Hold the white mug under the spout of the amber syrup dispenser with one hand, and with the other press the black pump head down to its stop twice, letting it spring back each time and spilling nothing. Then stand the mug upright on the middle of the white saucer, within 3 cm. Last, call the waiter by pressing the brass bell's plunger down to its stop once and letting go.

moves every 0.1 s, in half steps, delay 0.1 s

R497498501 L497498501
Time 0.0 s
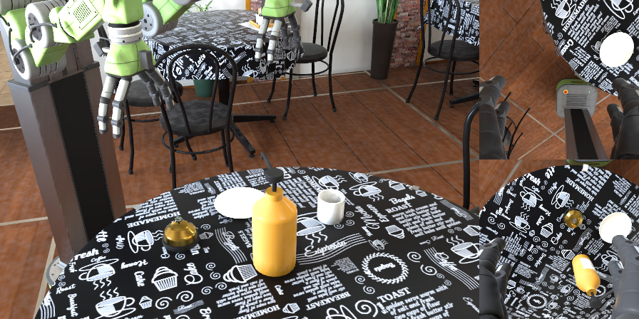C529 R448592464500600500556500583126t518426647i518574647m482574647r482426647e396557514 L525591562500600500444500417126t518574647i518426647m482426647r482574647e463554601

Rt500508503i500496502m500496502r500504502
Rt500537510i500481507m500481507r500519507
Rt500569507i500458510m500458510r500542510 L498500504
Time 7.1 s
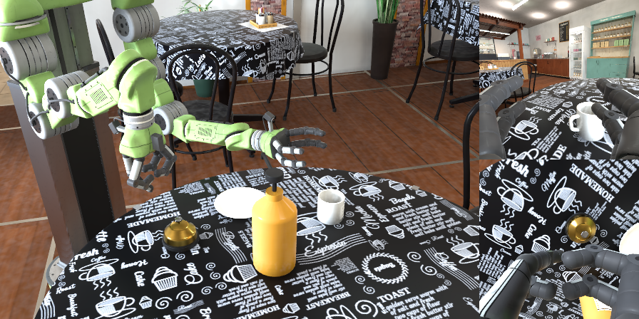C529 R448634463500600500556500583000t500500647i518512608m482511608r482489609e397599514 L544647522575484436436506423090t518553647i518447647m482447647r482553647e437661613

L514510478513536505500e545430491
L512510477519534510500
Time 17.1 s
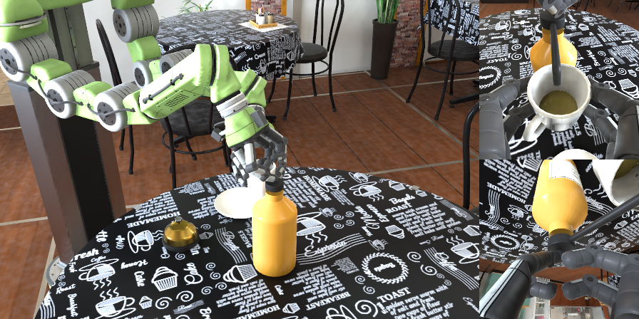C529 R514623452546584470556499583000t500502645i518512608m482511608r482489609e427605507 L509639479509553416401500490055t518536646i518464646m482464646r482536646e453610590

R498464506t501496503 L500498500
R496448505t501496503
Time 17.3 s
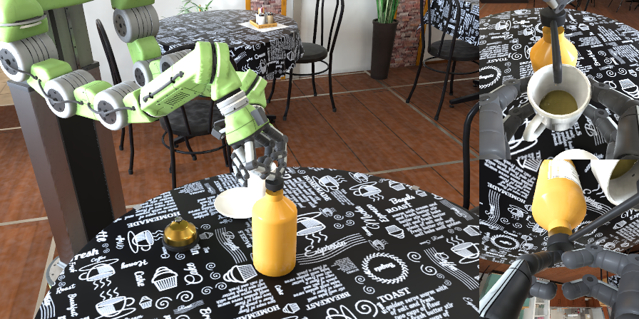C529 R514621452545584471556499583000t500501646i518512608m482511608r482489609e428604507 L509639479509553416401500490055t518536646i518464646m482463646r482536646e453610590

R496454505
R497468503t501498501
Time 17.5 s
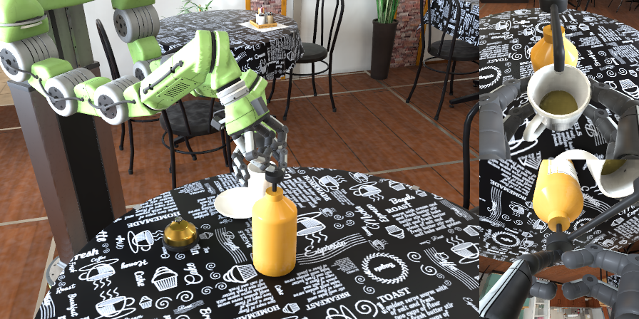C529 R514616452545585471556499583000t500498648i518512608m482511608r482489609e428601507 L509639479509553416401500490055t518536646i518464646m482464646r482536646e453610590

Rt500501499 L498496504
R497512503t500502498 L498496504
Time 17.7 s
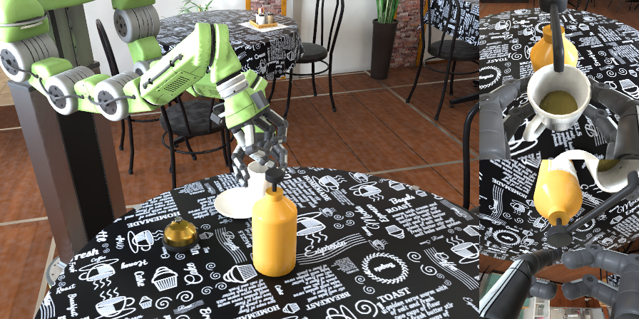C529 R514613452545585472556499583000t501498649i518512608m482511608r482489609e428598507 L509639478508553416401500490055t518536646i518464646m482464646r482536646e453610590

R498534504
R499548502
